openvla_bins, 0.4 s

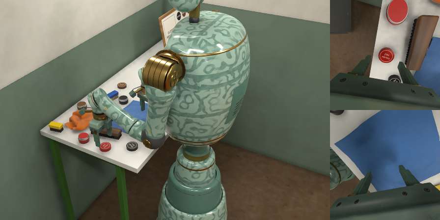R -78 8 1762, 1 82 57, -72 -39 57, 76. L -273 127 1597, 1 82 57, 47 -50 72, 76. Base. Camera 1075, 0 -82 -57

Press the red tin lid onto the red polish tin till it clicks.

128 128 128 128 128 128 176 128 132 131 128 128 128 167 128 128 128
